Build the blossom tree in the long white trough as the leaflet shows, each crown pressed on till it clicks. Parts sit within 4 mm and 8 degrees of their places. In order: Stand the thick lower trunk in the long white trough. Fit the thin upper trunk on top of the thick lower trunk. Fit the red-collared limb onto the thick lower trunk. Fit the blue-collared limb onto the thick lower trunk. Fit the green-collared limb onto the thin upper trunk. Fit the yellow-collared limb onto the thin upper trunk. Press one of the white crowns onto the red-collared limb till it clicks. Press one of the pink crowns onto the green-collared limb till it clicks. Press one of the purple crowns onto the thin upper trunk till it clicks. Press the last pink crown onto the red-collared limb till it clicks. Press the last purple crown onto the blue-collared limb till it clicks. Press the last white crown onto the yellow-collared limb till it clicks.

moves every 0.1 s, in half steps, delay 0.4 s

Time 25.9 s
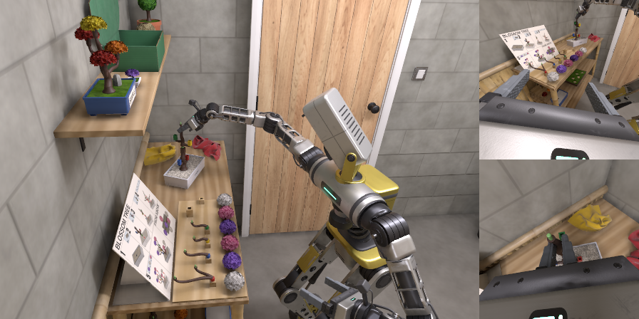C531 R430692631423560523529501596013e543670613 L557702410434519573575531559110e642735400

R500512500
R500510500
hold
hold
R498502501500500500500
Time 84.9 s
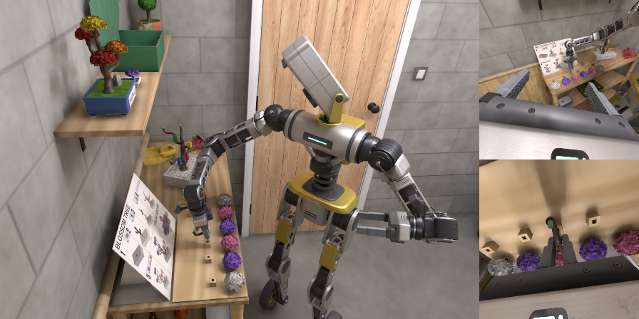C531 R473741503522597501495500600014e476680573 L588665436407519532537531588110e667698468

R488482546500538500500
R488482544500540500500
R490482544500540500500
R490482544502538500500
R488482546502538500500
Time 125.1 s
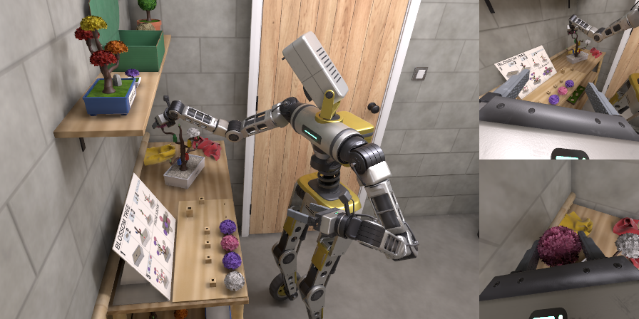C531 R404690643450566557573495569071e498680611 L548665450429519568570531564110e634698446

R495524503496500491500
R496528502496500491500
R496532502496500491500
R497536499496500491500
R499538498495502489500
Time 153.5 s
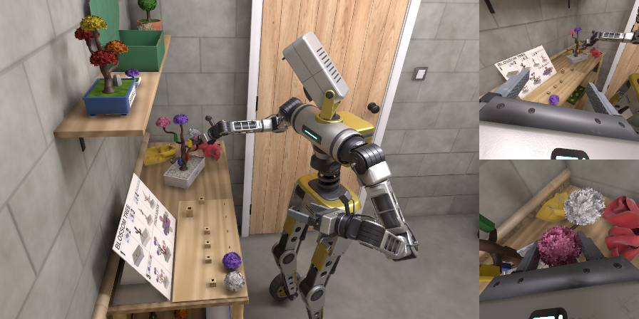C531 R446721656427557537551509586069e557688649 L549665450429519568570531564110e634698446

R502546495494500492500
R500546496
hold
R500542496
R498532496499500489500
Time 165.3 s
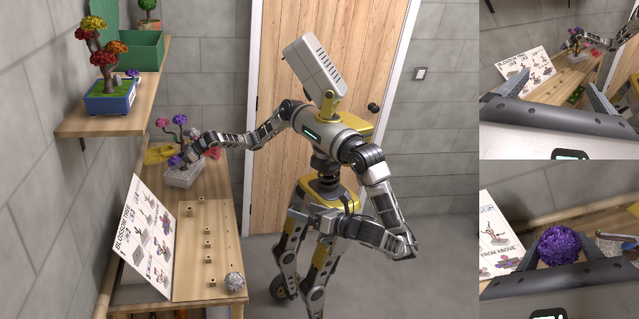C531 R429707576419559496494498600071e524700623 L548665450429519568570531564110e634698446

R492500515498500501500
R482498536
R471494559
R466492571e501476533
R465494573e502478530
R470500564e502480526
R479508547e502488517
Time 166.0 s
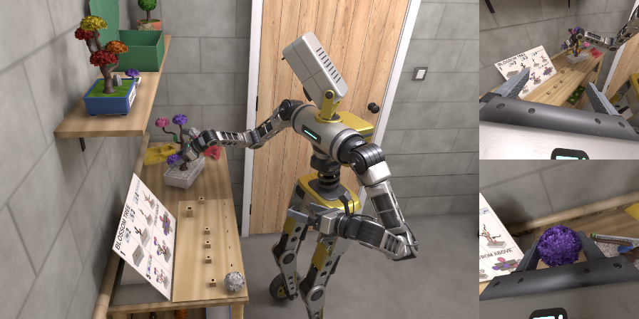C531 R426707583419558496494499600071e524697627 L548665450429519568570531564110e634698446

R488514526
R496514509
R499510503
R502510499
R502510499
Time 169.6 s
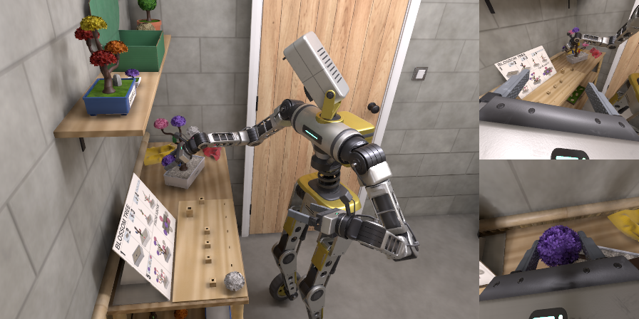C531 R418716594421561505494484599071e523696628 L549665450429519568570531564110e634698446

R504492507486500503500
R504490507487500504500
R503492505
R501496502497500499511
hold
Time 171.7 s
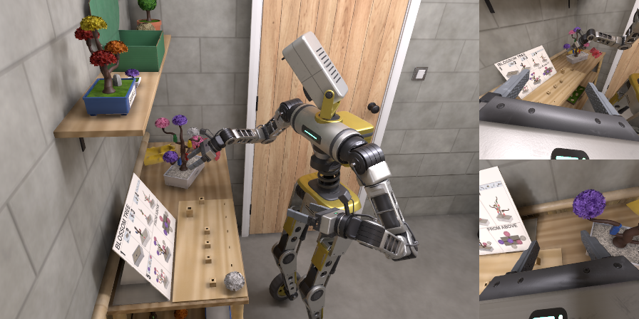C531 R451709577420558484478497597082e541699636 L548665450429519568570531564110e634698446

R548526400500476500500e500528455
R543526398500478500500e496528448
R538526394499478498505e493528445
R533526392497476499500e489524443
R531528393498476501500e486520442
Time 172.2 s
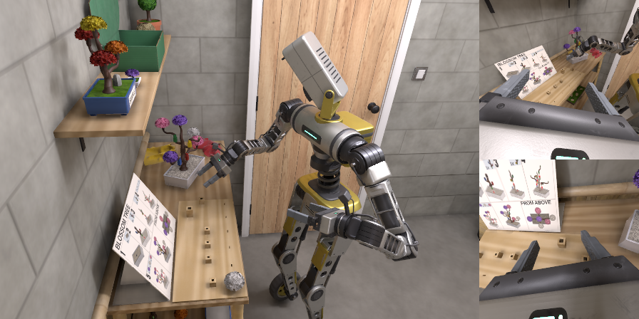C531 R466716551425558468459498591082e544706627 L548665450429519568570531564110e634698446

R531526393500476500500e486518440
R531526393499476498500e486514437
R531526393499476498500e487512439
R534526394500476500500e472504445
R537526394498476501500e463496449
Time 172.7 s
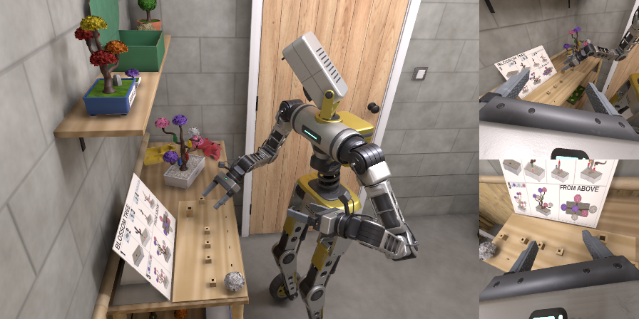C531 R475723522434558452441498580087e541712611 L548665450429519568570531564110e634698446

R538526398497476499500e472496445
R541526399499476498500e486498437
R543526398499476498500e479492437
R545526399499478498500e470486437
R546526401499478498500
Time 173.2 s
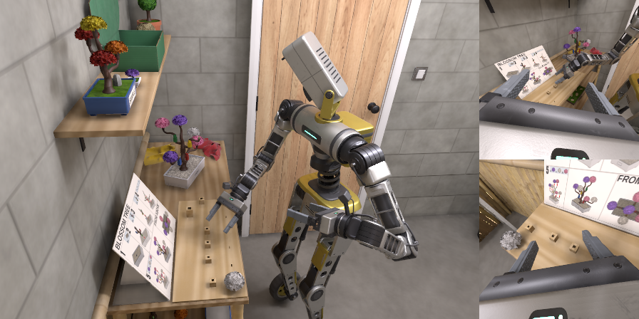C531 R485731491447557437423499564087e534713595 L548665450429519568570531564110e634698446

R547524402499478498500
R546522410499480498500e483478435
R537518432500484500500e482478451
R523514457500490500500
R512508480499494498500
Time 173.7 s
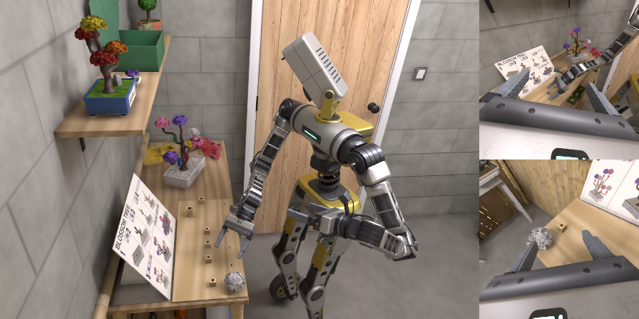C531 R496737466460557428412500548087e530710576 L548665450429519568570531564110e634698446

R504502494
R498500501
hold
hold
hold
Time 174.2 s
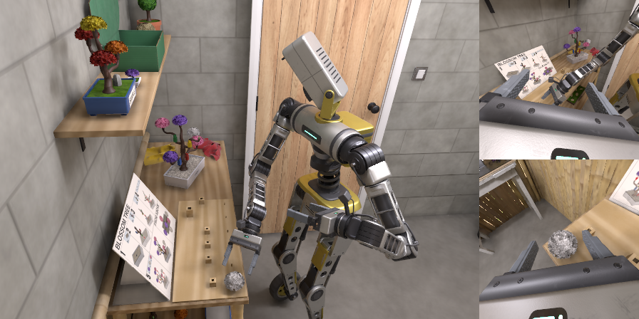C531 R502740455467557425409500540087e527707568 L548665450429519568570531564110e634698446

hold
R496520491
R491542482
R491550478501500502500
R491546478
R493542481
R493536486
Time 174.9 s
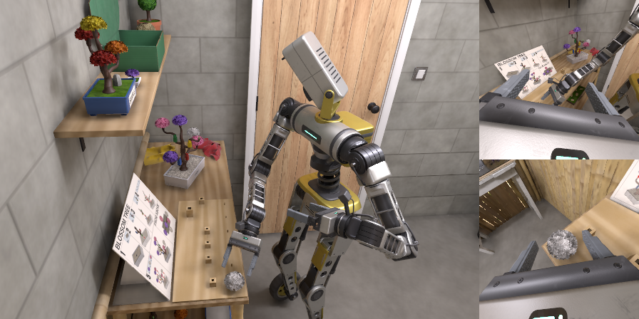C531 R501745453467557425409500540087e528706566 L548665450429519568570531564110e634698446

R496520493
hold
hold
R500500500500500500460
R500502500500500500460
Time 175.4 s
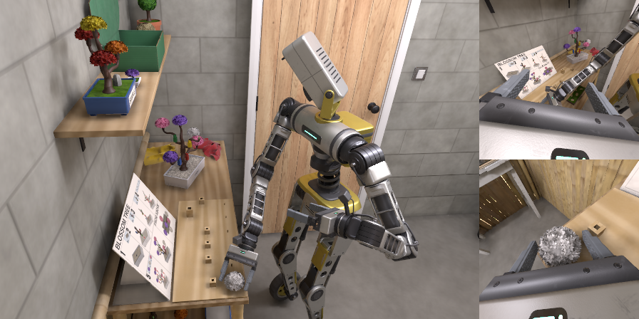C531 R499754449467557425409500540087e530705559 L548665450429519568570531564110e634698446

R500500500500500500460
R500500500500500500490
R500500500500500500490
R500500500500500500490
hold
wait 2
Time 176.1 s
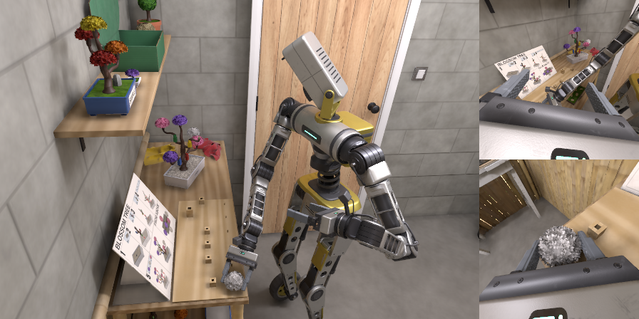C531 R499754449467557425409500540071e530705559 L548665450429519568570531564110e634698446

hold
R500478500
R498458505500502500500
R490446525500510500500e496512531
R481446552500518500500e506522548
R472450579500528500500e514530563
R466456598500534500500e518530567
R463460606500538500500e522526565
R462460606500538500500e523520560
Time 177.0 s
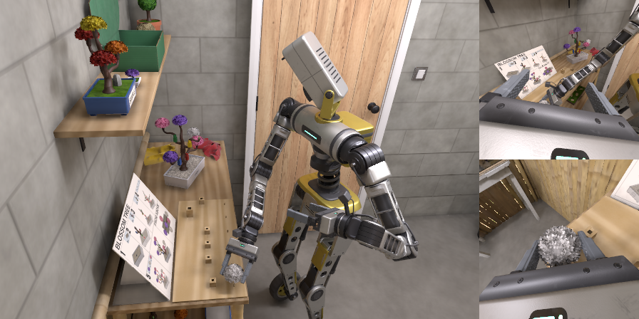C531 R497743455462557428411500546071e529707566 L548665450429519568570531564110e634698446

R462462606500538500500
R464462607500538500500
R464460607500540500500
R464460607501540502500
R464460607501538502500e518506536
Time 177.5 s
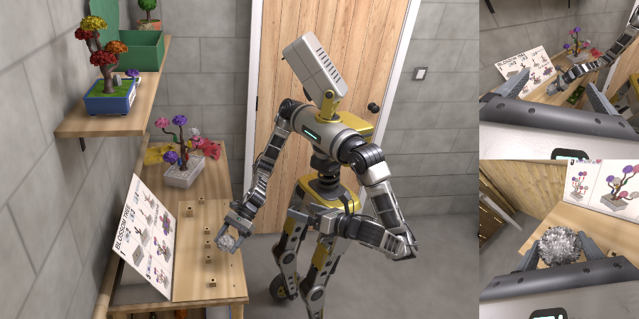C531 R488732482441557444431500572071e534713583 L548665450429519568570531564110e634698446

R465462609500538500500e519504533
R465462609500538500500e513502531
R465460609500538500500
R466460611500540500500
R468462610502540499500
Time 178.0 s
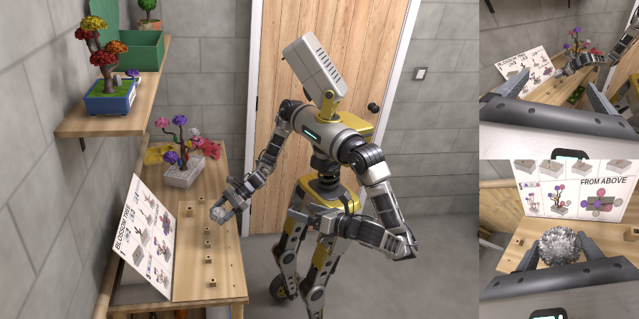C531 R479721511425557467460500592071e539715594 L548665450429519568570531564110e634698446

R468462610502538499500
R467460608500538500500e497496517
R470460609501538502500e496496513
R472460608503538501500e488494513
R470460609502538499500e482492513
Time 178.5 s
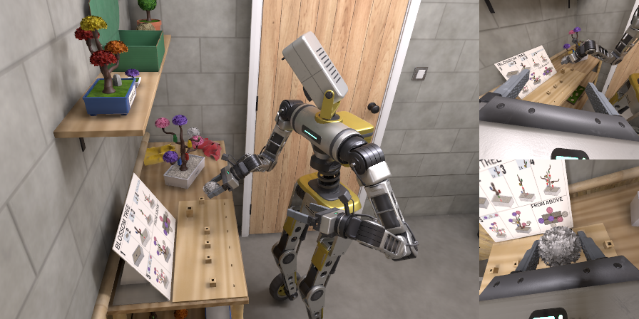C531 R471710540418558495493500600071e539714602 L548665450429519568570531564110e634698446

R470460609500538500500
R472460608500538500500
R473460607500538500500
R475462606500538500500e475488508
R476462599501536502500e481494489
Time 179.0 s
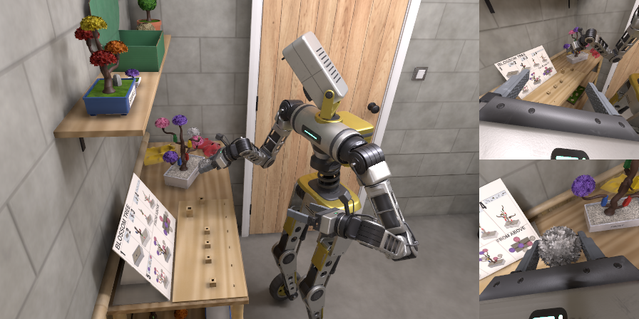C531 R463700569421557523528500596071e535712606 L548665450429519568570531564110e634698446

R482470576500528500500e487498482
R488482551502518499500e491500482
R495492525e496502488
hold
hold
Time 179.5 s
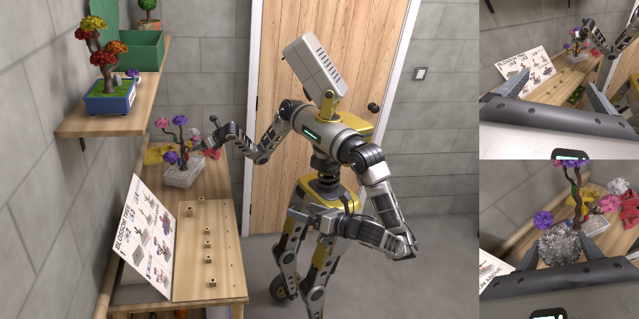C531 R456689597433558547558500582071e529709606 L548665450429519568570531564110e634698446

hold
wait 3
R496498522
R492496547
R489494572
R488494587
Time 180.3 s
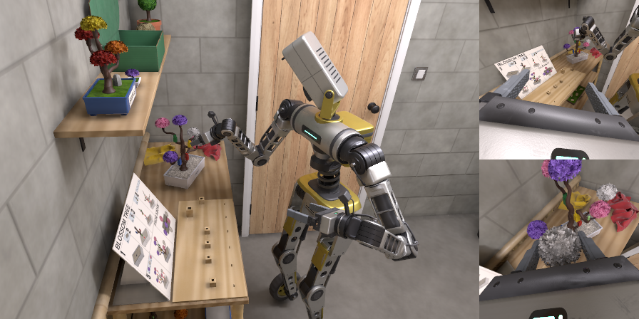C531 R456689599434557549559500581071e529710605 L548665450429519568570531564110e634698446

R487494589
R489498581e518496531
R494506559
R496516533500502500500
R498514514
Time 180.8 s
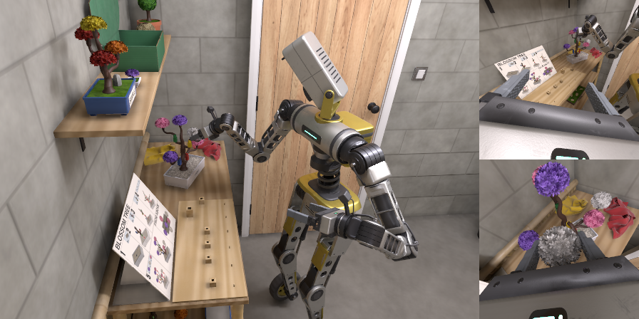C531 R453687615434557549559500581071e532708615 L548665450429519568570531564110e634698446

R499512503
R500508500
R500510500
R500510500
R500510500
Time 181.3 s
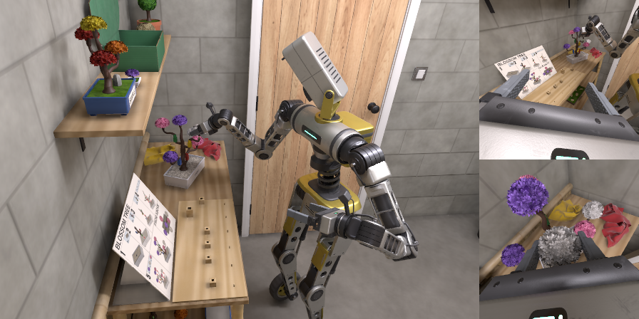C531 R452690626434557549560500580071e536709618 L548665450429519568570531564110e634698446

R499510498
R499510498
R500506500
hold
hold
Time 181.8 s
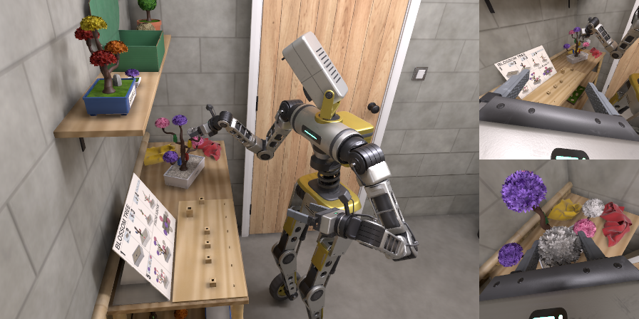C531 R452692626435558549560500580071e538709618 L548665450429519568570531564110e634698446

hold
R505504497500500504500
R510510497502500508500
R510510497503500510500
R510510497502500508500
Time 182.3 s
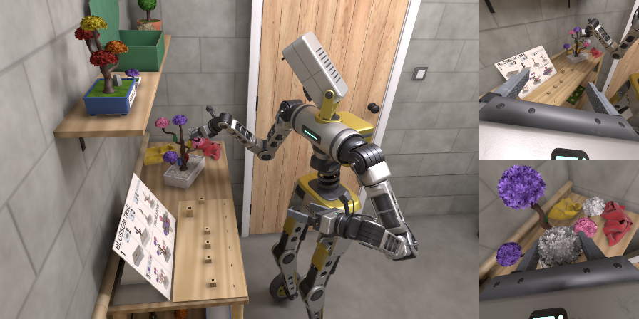C531 R452693626435558549560500580071e539709618 L548665450429519568570531564110e634698446

R510510497502500508500
R510512497502500508500
R508514498502500508500
R508514498501500506500
R508518498501500506500
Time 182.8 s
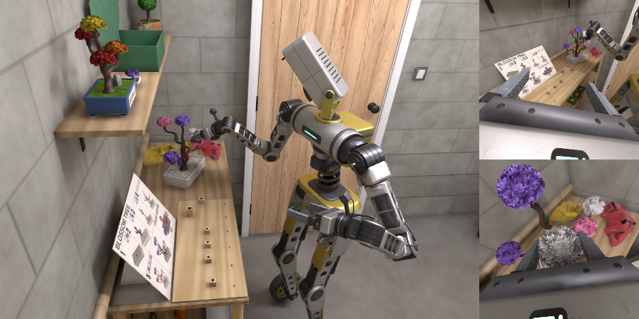C531 R454695625430551550560503580071e546711617 L548665450429519568570531564110e634698446

R508522498501500506500
R507530496500500504500
R505538497499500503500e535506489
R502544499499500503500e534504487
R500550500498500501500e531504491
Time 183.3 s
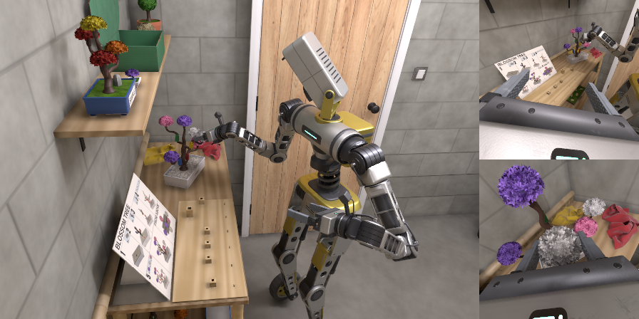C531 R456697625425542551559507580071e555713617 L548665450429519568570531564110e634698446

R498550501e522502495
Re510502497
hold
hold
R492528502494498483500
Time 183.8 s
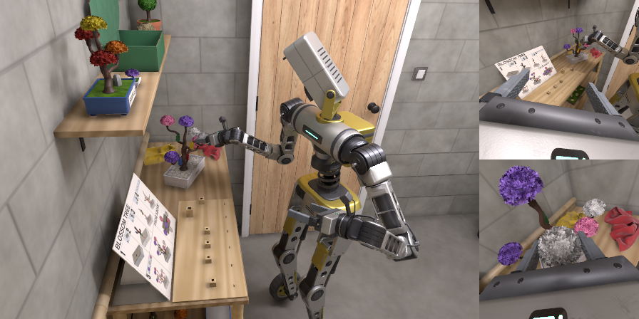C531 R458699624422533552558511581071e562713615 L549665450429519568570531564110e634698447

R490514503493500477500
R487504504493500477500
R487498504495500480500
R487494504496500482500
R485492505496500482500
R484492504496500484500
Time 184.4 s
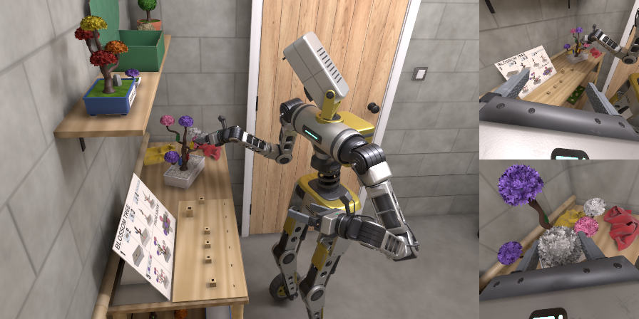C531 R457698624424540551559508580071e555713616 L549665450429519568570531564110e634698446

R484490504497500486500
hold
R496496502499500498511
R500498500500500500500
R500500500
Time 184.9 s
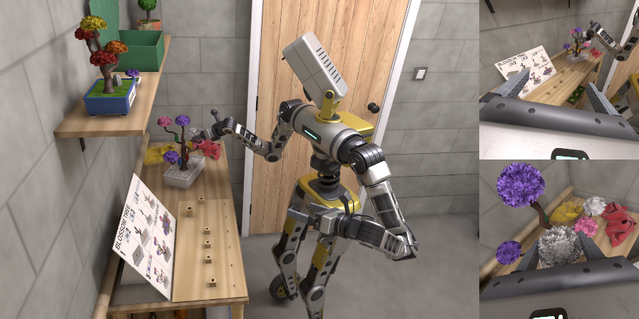C531 R453695625431553550560502580071e543711617 L548665450429519568570531564110e634698446

hold
R502500499
R515490490
R528478479
R538468472e494504487
R541462470
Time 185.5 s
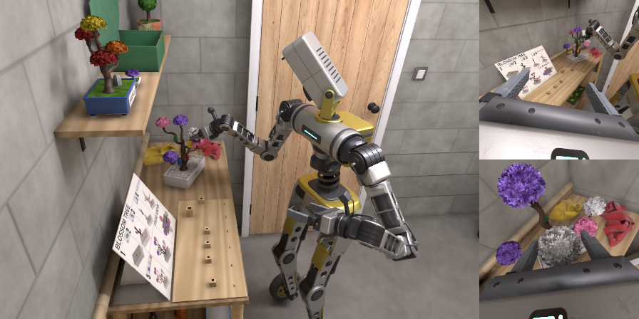C531 R452694626433555549560501580082e542710618 L548665450429519568570531564110e634698446

R541450470501506502500
R534438474504510504500
R524426481506514508500e438488466
R515420490507518510500e434496417
R510436493506516508500e446498411
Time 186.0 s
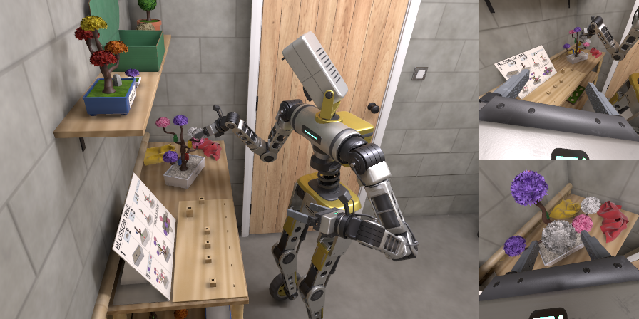C531 R461687620433555550560501580082e539710615 L548665450429519568570531564110e634698446

R506460495506510504500e467496438
R504480500504506503500e486498471
hold
hold
hold
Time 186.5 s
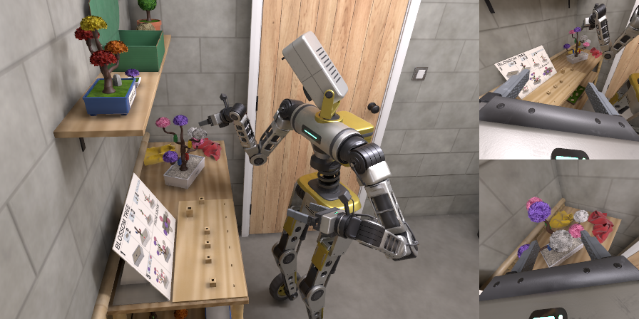C531 R466669616436547561570501572082e525708600 L548665450429519568570531564110e634698446

hold
hold
hold
hold
hold
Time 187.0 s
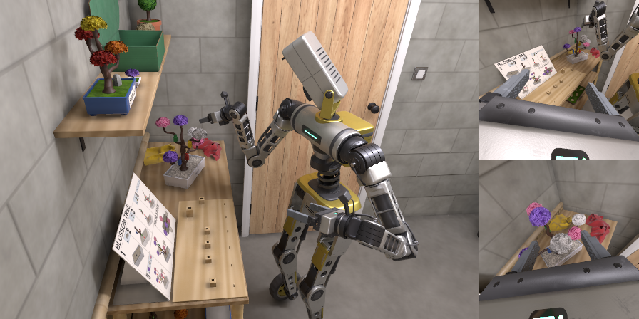C531 R467667616437546562571501571082e524708599 L548665450429519568570531564110e634698446

hold
hold
hold
hold
hold
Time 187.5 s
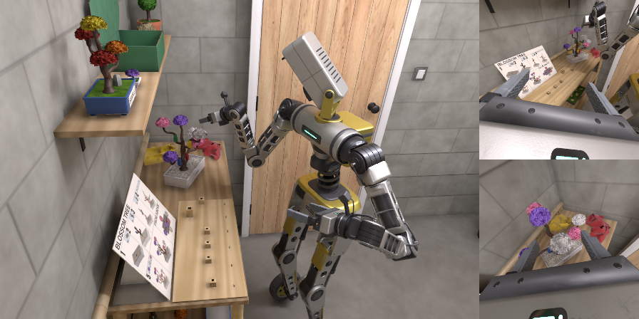C531 R467667616437546562571501571082e524708599 L548665450429519568570531564110e634698446

done
